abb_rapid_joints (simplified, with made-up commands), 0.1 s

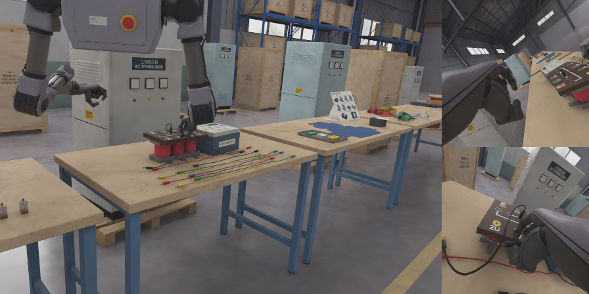R joints -4 11 100 43 -57 -30, 461 -230 148, 8 26 -96, 88 44 19, 1, tips 14 32 108, 21 52 109, 5 45 63, -12 43 56, -28 40 51. L joints -3 13 112 63 -51 -45, 512 173 285, 43 -43 -80, -61 51 -60, 10, tips 16 -29 109, 22 -64 110, 5 -44 74, -11 -40 66, -27 -38 60. Torso joints 710. Base. Camera -1225 -229 552, 96 -11 -26, -9 -99 7
T_ROB_R: MoveAbsJ [-4.2,11.4,100.4,43.4,-57.5,-29.7], v10, fine, tool0;
T_ROB_R: g_MoveTo 1.4;
T_ROB_R: Set_thumb [13.6,32.3,108.2];
T_ROB_R: Set_index [21.3,52.0,109.5];
T_ROB_R: Set_middle [5.0,45.4,62.5];
T_ROB_R: Set_ring [-11.8,42.6,55.6];
T_ROB_R: Set_little [-27.8,40.2,50.8];
T_ROB_L: MoveAbsJ [-2.6,13.4,112.4,63.1,-50.7,-45.2], v10, fine, tool0;
T_ROB_L: g_MoveTo 10.0;
T_ROB_L: Set_thumb [15.6,-28.9,108.7];
T_ROB_L: Set_index [22.4,-64.0,109.6];
T_ROB_L: Set_middle [5.0,-43.8,74.3];
T_ROB_L: Set_ring [-11.3,-39.9,66.2];
T_ROB_L: Set_little [-27.0,-37.5,59.9];
Set_torso [710.4];
Set_base [0.0,0.0,0.0];

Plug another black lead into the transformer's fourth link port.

T_ROB_R: MoveAbsJ [-4.0,10.6,103.2,44.5,-57.1,-38.6], v150, fine, tool0;
T_ROB_R: g_MoveTo 0.0;
T_ROB_R: Set_thumb [17.2,47.3,101.1];
T_ROB_R: Set_index [20.3,38.3,100.0];
T_ROB_R: Set_ring [-11.6,42.6,55.6];
T_ROB_R: Set_little [-27.3,39.5,51.5];
T_ROB_L: g_MoveTo 10.2;
T_ROB_L: Set_thumb [15.9,-29.3,108.8];
T_ROB_L: Set_index [22.6,-63.4,109.8];
T_ROB_L: Set_middle [5.0,-43.6,74.8];
T_ROB_L: Set_ring [-11.3,-39.7,66.4];
T_ROB_L: Set_little [-27.4,-37.8,59.2];
